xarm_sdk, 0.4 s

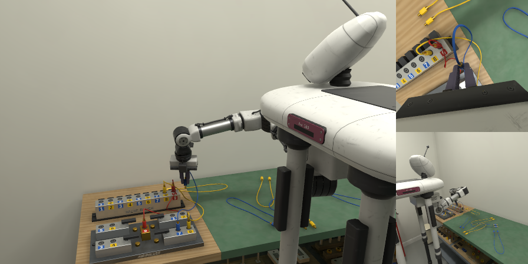R 710 308 158, 23 -8 -97, -35 -94 0, 13. Base. Camera -588 589 774, 93 -24 -29, -26 -97 -2
arm.set_servo_cartesian([710.1, 307.9, 158.1, -179.8, -14.2, -20.3])
arm.set_gripper_position(97)
base.move(0.0, 0.0, 0.0)

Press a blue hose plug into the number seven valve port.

arm.set_servo_cartesian([736.0, 386.1, 155.1, -179.4, -30.3, -26.2])
arm.set_gripper_position(0)
base.move(0.1, 0.1, 0.0)
